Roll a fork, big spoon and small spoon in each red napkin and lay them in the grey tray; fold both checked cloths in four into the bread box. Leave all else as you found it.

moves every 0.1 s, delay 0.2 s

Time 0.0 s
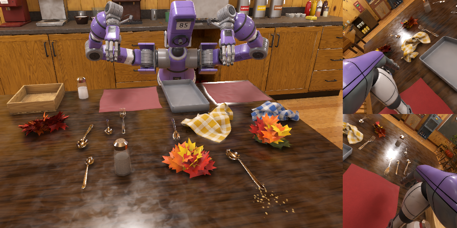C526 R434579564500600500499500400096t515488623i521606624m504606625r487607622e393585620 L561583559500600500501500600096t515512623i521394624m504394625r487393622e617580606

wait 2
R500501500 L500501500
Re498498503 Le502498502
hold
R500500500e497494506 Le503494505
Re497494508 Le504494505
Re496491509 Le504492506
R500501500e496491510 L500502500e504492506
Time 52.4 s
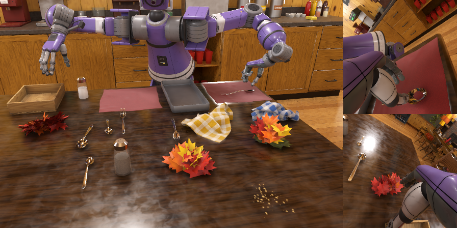C526 R385579513500600500473500404096t515488623i521606624m504606625r487607622e359548604 L598613570473596499556515419030t515475624i524431626m507431626r490460566e601538609

L496488494
L497492496
hold
hold
hold
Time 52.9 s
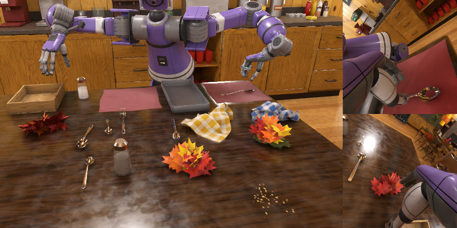C526 R385579513500600500473500404096t515488623i521606624m504606625r487607622e359548604 L595606567473596500556515419030t515475624i524431626m507431626r490460566e601536608

L498499497500499500500t500499500i500501500m500501500
L494497493500498499500
L489494488501496497500
L484491484501495496500
L479488479501493496500
L473486474502491495500e504500489
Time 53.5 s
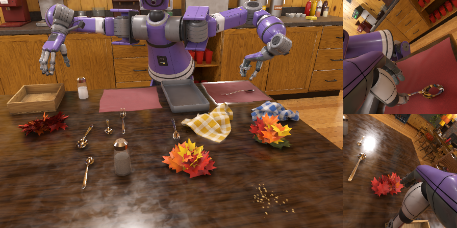C526 R385579513500600500473500404096t515488623i521606624m504606625r487607622e359548604 L593605564475597499559515421028t515475624i524432626m507432626r490460566e601535607

L468486470502490495500
L463486468502489495500
L460489470501489496500
L459492472501489496500
L457495473501489497500
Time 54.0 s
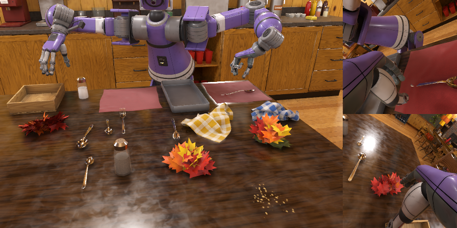C526 R385579513500600500473500404096t515488623i521606624m504606625r487607622e359548603 L578598550485599499572511432028t515474624i524432626m507432626r490460566e604534600

L455497474501489499500
L453499474500490500500
L453500476500490500500
L453500476500490499500
L452500475500490499500
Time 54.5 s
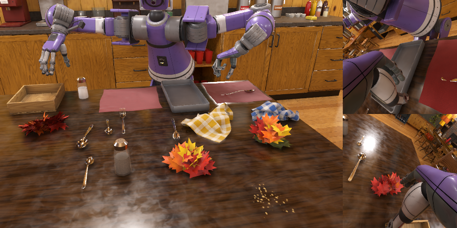C526 R385579513500600500473500404096t515488623i521606624m504606625r487607622e359548603 L555595536490600499584508447028t515474624i524432626m507432626r490460566e607536585

L453500475500490500500
L453500475500490500500
L454500476500491500500
L452500476499491500500
L452500475499490499500
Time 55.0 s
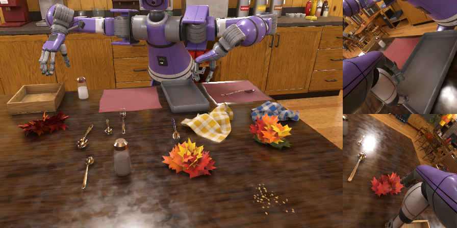C526 R385579513500600500473500404096t515488623i521606624m504606625r487607622e359548603 L530595524493600499593506463028t515474624i524432626m507432626r490460566e607545563

L452500475500490499500
L452500475500490499500e470522449
L453500475500490499500
L453500475499490499500
L453501475500490499500
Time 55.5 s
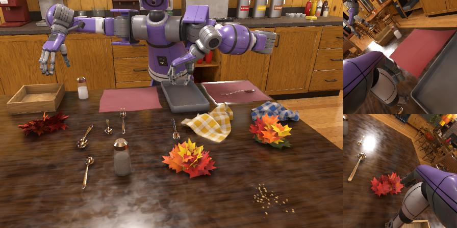C526 R385579513500600500473500404096t515488623i521606624m504606625r487607622e359548603 L505595511495600499598505479028t515474624i524432626m507432626r490460566e596559536

L452501475500490499500
L453501475499490499500
L453501475499490499500
L454501475499490499500
L454502476500490499500e457498478
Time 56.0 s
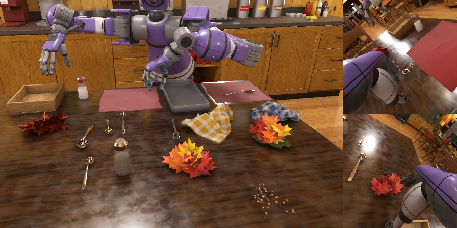C526 R385579513500600500473500404096t515488623i521606624m504606625r487607622e359548603 L480595499498600500600502497028t515474624i524432626m507432626r490460566e574566515

L457504477500491499500
L461508479499492499500
L465512481499493499500
L470515483499495500500
L474519485499495500500
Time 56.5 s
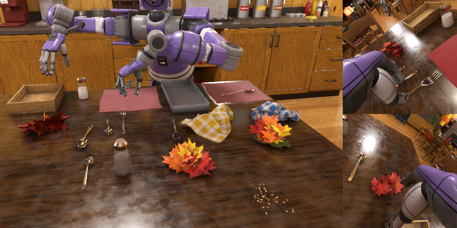C526 R385579513500600500473500404096t515488623i521606624m504606625r487607622e359548603 L457596488500600501599500513028t515474624i524432626m507432626r490460566e552566504

L478523488499496500500
L480524490499497500500
L482524490499497500500
L484521491499497500500
L487518494499498500500
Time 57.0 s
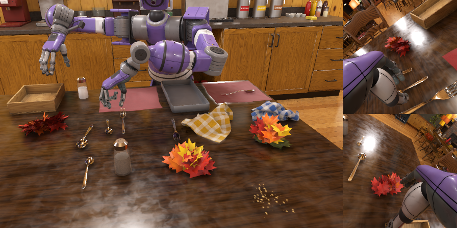C526 R385579513500600500473500404096t515488623i521606624m504606625r487607622e359548603 L443606481500600501598500521028t515474624i524432626m507432626r490460566e538570503

L489513495499498500500
L493508496
L495506498
hold
hold
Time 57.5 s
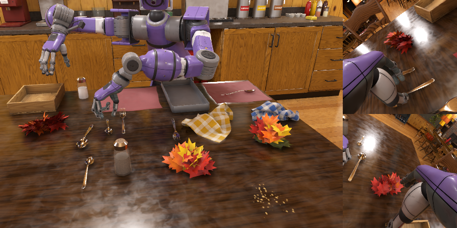C526 R385579513500600500473500404096t515488623i521606624m504606625r487607622e359548603 L437614478500600500597500525028t515474624i524432626m507432626r490460566e531574503

hold
L500502500t500498500i500501500m500501500
L500504500t500493498i500504499m500504498r500500499
L500507500t500498500i500501500m500502500r500500501e501500500
L500510501t500493498i500504499m500504499r500500499
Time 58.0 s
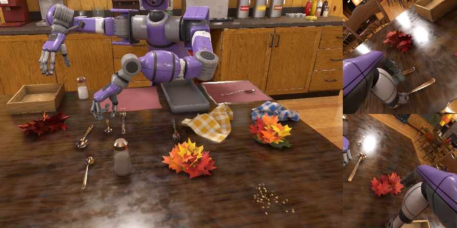C526 R385579513500600500473500404096t515488623i521606624m504606625r487607622e359548604 L436616477500600500597500525026t515473624i524432626m507432626r490460566e531574503

L500513501t500502501i500501500m500500501r500500501
L500515501t500498500i500502500m500502500r500500499
L500513501t500503501i500499500m500499500r500500501
L500512501i500499500m500499500
L500508501
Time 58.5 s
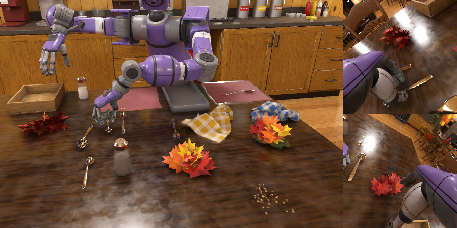C526 R385579513500600500473500404096t515488623i521606624m504606625r487607622e359548604 L436622478500600500597500525019t515470624i524436625m507436625r490460565e531576504

L500505500
hold
hold
hold
Lt500496500i500504500m500505500
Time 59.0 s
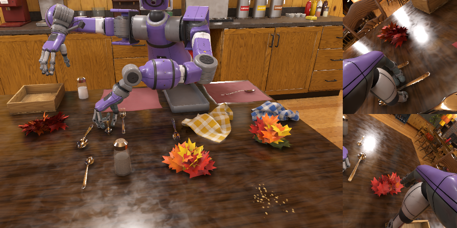C526 R385579513500600500473500404096t515488623i521606624m504606625r487607622e359548603 L436625478500600500597500525022t515471624i524435625m507435625r490460566e531578505

hold
Lt500496500m500505500
Lt500496500i500504500m500505500
Lt500496500m500505500
Lt500496500i500504500m500505500
Lt500496500i500504500m500505500
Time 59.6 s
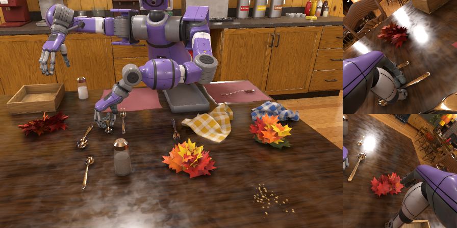C526 R385579513500600500473500404096t515488623i521606624m504606625r487607622e359548603 L436625478500600500597500525010t515466624i524440625m507441625r490460566e531578505

Lt500496500i500504500m500505500
Lt500501500i500504500m499500500
Li500504500m500499499
Lt500498499i500502500m500502499
Lt500491498i499501499m500505499r500500499
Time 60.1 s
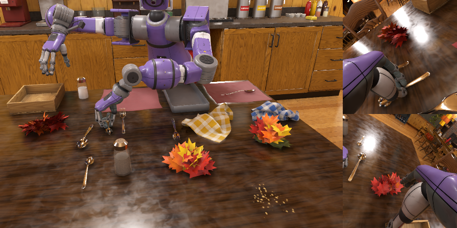C526 R385579513500600500473500404096t515488623i521606624m504606625r487607622e359548603 L436625478500600500597500525004t515464625i524445625m506446626r490460566e531578505

Lt501485496i499503498m499507498r500500497
Lt501483494i498505497m499508496
Lt501485495i499506498r500500497
Lr500500497
hold
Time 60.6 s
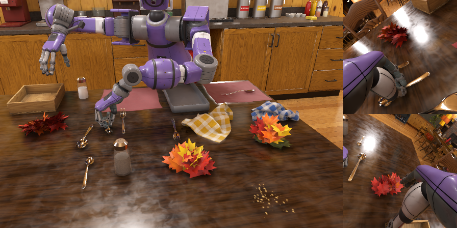C526 R385579513500600500473500404096t515488623i521606624m504606625r487607622e359548603 L436625478500600500597500525000t515461624i523446625m506447626r490460563e531578505

Lt500491497i499503499m499507497r500500497
L501502500t500494498i499501499m500505497
L501501500
L500500500r500499500
L500498500
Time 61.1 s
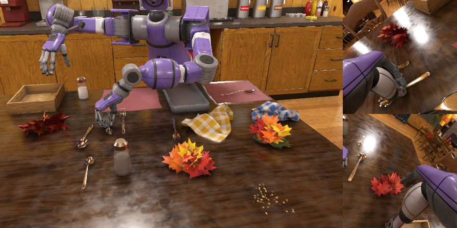C526 R385579513500600500473500404096t515488623i521606624m504606625r487607622e359548603 L436625478500600500597500525000t515462624i523446625m506447625r490460559e531578505

L500495500
L500492500i500502500m499505498r500500501
L500489500t500496499m499502500
L500487500t500495499i500502500m499502500
L500486500t501494498i500502499m500503499r500499499
